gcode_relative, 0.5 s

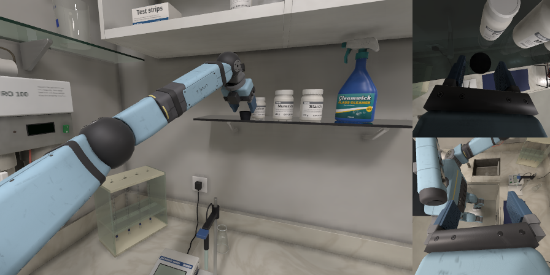R 362 -191 760, -13 84 -53, 99 17 2, 94. L 878 154 627, 66 -19 -72, -27 -96 0, 58. Camera 155 32 650, 92 34 -18, 35 -94 0

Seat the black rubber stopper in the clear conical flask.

T1 G91 G1 X0.0 Y-0.1 Z0.0
T2 G91 G1 X17.1 Y-4.2 Z-9.1
